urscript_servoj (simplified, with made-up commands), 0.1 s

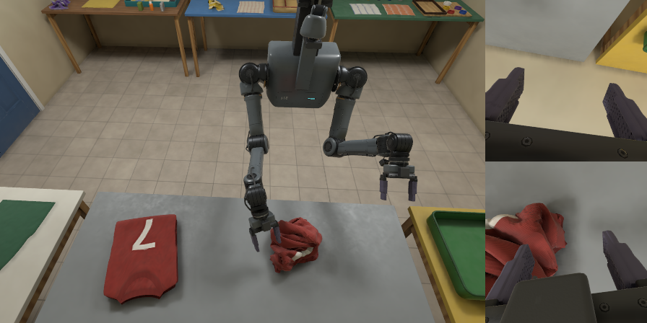R joints 42 -10 9 67 -13 -74 -16, 753 -141 903, 56 26 -79, 42 -91 0, 84. L joints 34 -11 27 115 -23 -96 -5, 614 340 1068, 76 1 -64, 0 100 0, 94. Torso joints 370. Base. Camera 1201 -210 1937, -64 -4 -76, -6 100 0
right: servoj([0.7308, -0.1788, 0.1658, 1.1723, -0.2339, -1.2915, -0.2739])
right: rq_move(27)
left: servoj([0.5877, -0.1927, 0.4661, 2.0118, -0.4096, -1.6796, -0.0919])
left: rq_move(0)
set_torso([0.370])
set_base([0.000, 0.000, 0.0000])

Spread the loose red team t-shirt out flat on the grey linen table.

right: servoj([0.7542, -0.1601, 0.1497, 1.0415, -0.2165, -1.1813, -0.2805])
set_base([0.000, 0.000, -0.0002])
